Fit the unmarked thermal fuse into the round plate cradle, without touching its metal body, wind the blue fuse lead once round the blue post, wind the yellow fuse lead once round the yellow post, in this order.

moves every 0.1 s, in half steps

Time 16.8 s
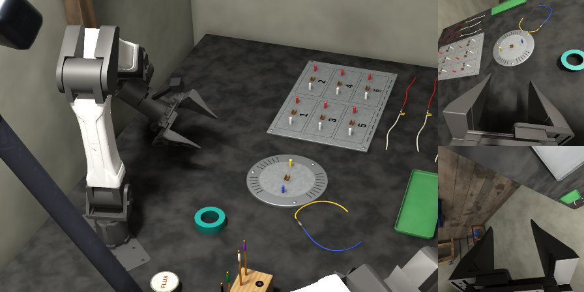C537 R567729422554573543456481588075 L480732562575565490446553434075

L500500500500500500490
L510506502510502516500
L524514503527504537487
L550516489542512553500
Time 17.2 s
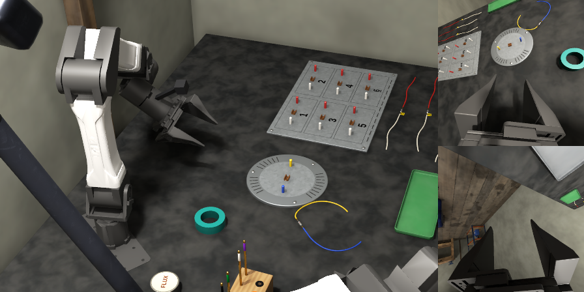C537 R567729422554573543456481588075 L483733561570570489440551438056

L575512466552522559490
L586518444546530559500
L586530428538536561490
L586536424532540561500
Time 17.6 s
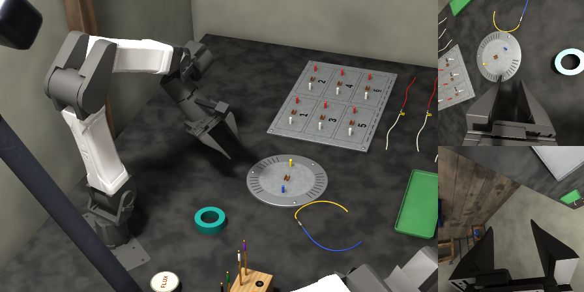C537 R567729422554573543456481588075 L497734547549587491417544466036

L586536424530544559494
L586544420528548561500
L582548416526554561500
L580556420524556557500
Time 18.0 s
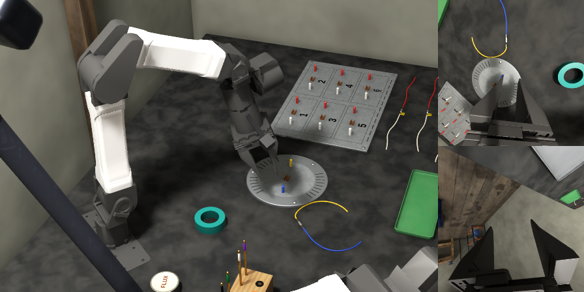C537 R567729422554573543456481588075 L513739533524597492403524499030

L580562430521556551500
L566568446515548544500
L545568465511538536500
L517554481507526528500
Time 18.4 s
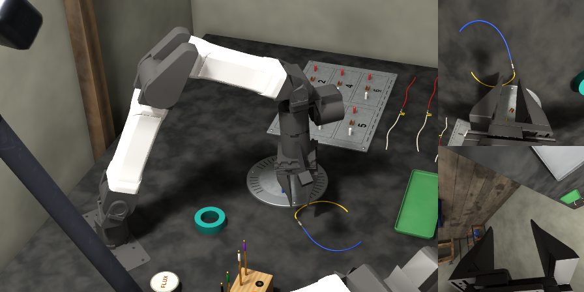C537 R567729422554573543456481588075 L526749523505600495403506523030

L500534496
hold
hold
L496506508504504504485
